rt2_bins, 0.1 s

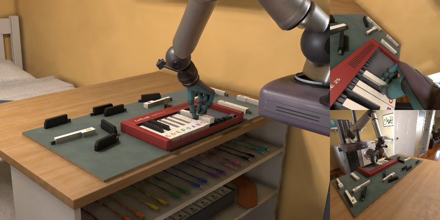R 432 41 55, -3 -1 -100, -2 -100 1, 8, tips 15 35 124, 24 58 126, 6 58 125, -10 43 56, -22 42 51. Base. Camera -356 1037 496, 65 -69 -32, -72 -69 3

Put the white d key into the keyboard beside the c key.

0 128 128 127 128 128 128 255 128 126 129 128 129 129 128 128 128 128 128 128 128 128 128 128 128 128
